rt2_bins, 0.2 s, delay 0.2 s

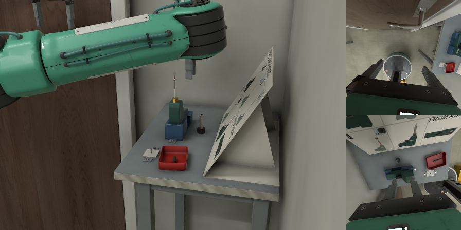R 620 -452 207, -1 1 -100, -99 -16 1, 36. L 555 -20 341, 0 0 -100, 0 -100 0, 110. Base. Camera -422 -826 529, 85 35 -38, 38 -92 -1

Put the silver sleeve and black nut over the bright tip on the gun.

0 135 120 95 128 128 128 172 128 128 128 128 128 128 0 128 128 128
